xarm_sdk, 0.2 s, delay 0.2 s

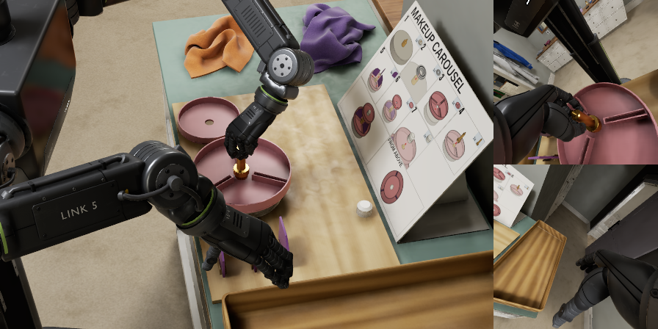R 464 -320 377, 0 0 -100, 100 0 0, 81, tips 13 -10 103, 18 89 104, 3 90 105, -11 90 102, -24 88 86. L 421 160 120, 0 0 -100, 79 61 0, 9, tips 12 -27 104, 22 -56 106, 4 -40 101, -8 -35 48, -19 -34 44. Base. Camera 517 -969 1205, -6 71 -70, 100 8 0
right.set_servo_cartesian([464.0, -320.4, 376.8, -179.8, -0.1, 90.0])
right.set_gripper_position(850)
right.move_thumb(12.5, -10.4, 103.3)
right.move_index(17.8, 89.0, 104.3)
right.move_middle(3.3, 89.6, 105.3)
right.move_ring(-10.5, 89.9, 102.2)
right.move_little(-23.7, 87.8, 85.8)
left.set_servo_cartesian([420.6, 160.5, 119.6, -179.9, 0.1, 127.4])
left.set_gripper_position(92)
left.move_thumb(12.4, -26.8, 103.7)
left.move_index(21.7, -56.5, 106.5)
left.move_middle(4.2, -39.7, 100.9)
left.move_ring(-8.4, -34.6, 47.9)
left.move_little(-18.6, -34.3, 43.7)
base.move(0.0, 0.0, 0.0)

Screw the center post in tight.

right.set_servo_cartesian([461.4, -319.1, 378.1, -179.9, -0.1, 90.0])
left.set_servo_cartesian([415.9, 162.8, 120.0, -180.2, -0.1, 171.0])
left.set_gripper_position(294)
left.move_thumb(12.3, -21.0, 104.2)
left.move_index(20.7, -58.6, 105.4)
left.move_middle(6.1, -65.9, 105.3)
left.move_ring(-8.4, -33.5, 52.7)
left.move_little(-17.6, -33.3, 48.8)
base.move(0.0, 0.1, 0.0)
